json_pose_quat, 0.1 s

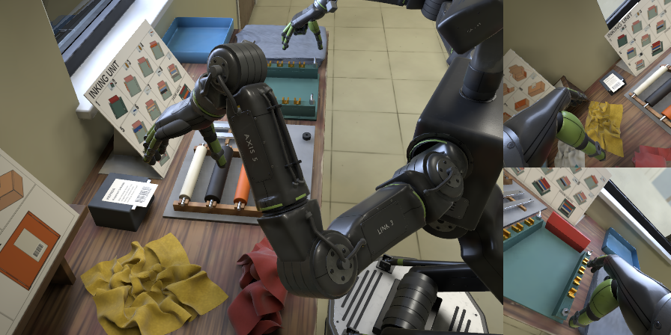R 588 -347 129, 0 0 -100, 92 39 0, 96, tips 15 -12 123, 24 106 124, 6 100 125, -10 40 66, -22 39 60. L 400 447 329, 1 0 -100, -97 -25 -1, 96, tips 15 12 123, 21 -106 124, 4 -106 125, -13 -107 122, -28 -104 102. Base. Camera -21 868 829, 42 -61 -67, -84 -53 -5
{"right": {"position": [0.588, -0.347, 0.129], "rotation": [0.002, -0.550, -0.835, -0.001], "gripper": 0.096, "thumb": [0.015, -0.012, 0.123], "index": [0.024, 0.106, 0.124], "middle": [0.006, 0.100, 0.125], "ring": [-0.010, 0.040, 0.066], "little": [-0.022, 0.039, 0.060]}, "left": {"position": [0.400, 0.447, 0.329], "rotation": [0.004, -0.791, 0.612, -0.001], "gripper": 0.096, "thumb": [0.015, 0.012, 0.123], "index": [0.021, -0.106, 0.124], "middle": [0.004, -0.106, 0.125], "ring": [-0.013, -0.107, 0.122], "little": [-0.028, -0.104, 0.102]}, "base": [0.000, 0.000, 0.000]}

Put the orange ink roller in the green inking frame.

{"right": {"thumb": [0.015, -0.013, 0.124], "middle": [0.006, 0.107, 0.125]}, "left": {"rotation": [0.004, -0.791, 0.612, -0.002]}}
